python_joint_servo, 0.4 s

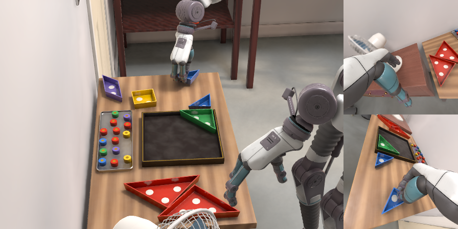R joints -21 78 -7 109 83 -30 -30, 414 -478 35, -5 -4 -100, 77 64 -6, 0, tips 21 49 152, 29 67 154, 6 67 154. L joints 34 61 -32 123 41 -75 45, 591 317 247, 0 0 -100, -100 0 0, 119, tips 21 13 152, 30 -130 154, 6 -130 154. Torso joints 568. Base. Camera 1117 1041 1132, -31 -73 -61, -91 40 -1
right.servo_j([-0.359, 1.356, -0.130, 1.902, 1.456, -0.531, -0.516])
right.gripper.move(0.000)
right.move_thumb(0.021, 0.049, 0.152)
right.move_index(0.029, 0.067, 0.154)
right.move_middle(0.006, 0.067, 0.154)
left.servo_j([0.588, 1.066, -0.558, 2.142, 0.718, -1.316, 0.792])
left.gripper.move(0.119)
left.move_thumb(0.021, 0.013, 0.152)
left.move_index(0.030, -0.130, 0.154)
left.move_middle(0.006, -0.130, 0.154)
torso.move(0.568)
base.move(0.000, 0.000, 0.000)

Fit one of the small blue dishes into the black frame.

right.servo_j([-0.349, 1.401, -0.093, 1.960, 1.422, -0.577, -0.394])
right.move_thumb(0.023, 0.070, 0.144)
right.move_index(0.029, 0.053, 0.148)
right.move_middle(0.006, 0.061, 0.151)
left.servo_j([0.586, 1.064, -0.561, 2.141, 0.716, -1.316, 0.793])
torso.move(0.569)
